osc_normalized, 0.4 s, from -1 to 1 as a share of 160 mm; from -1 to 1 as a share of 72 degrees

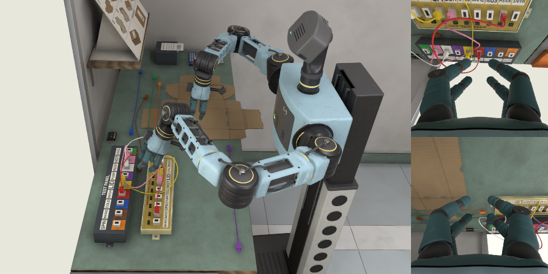R 374 -230 186, 15 -1 -99, 9 100 0, 27, tips 19 -22 131, 19 22 131, -19 22 131, -19 -22 131. L 561 56 209, 42 -7 -90, 8 100 -4, 29, tips 18 23 131, 19 -22 131, -19 -22 131, -19 22 131. Base. Camera 523 1091 1173, -11 -76 -64, -99 11 4

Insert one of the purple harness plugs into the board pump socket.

[0.002, 0.002, 0.264, 0.000, 0.000, 0.000, 0.51, 0.000, 0.000, 0.000, 0.000, 0.000, 0.000, 0.000, 0.000, 0.000, 0.000, 0.000, 0.000, 0.001, 0.003, 0.265, 0.000, 0.000, 0.000, 0.49, 0.000, 0.000, 0.000, 0.000, 0.000, 0.000, 0.000, 0.000, 0.000, 0.000, 0.000, 0.000, 0.000, 0.000, 0.000]
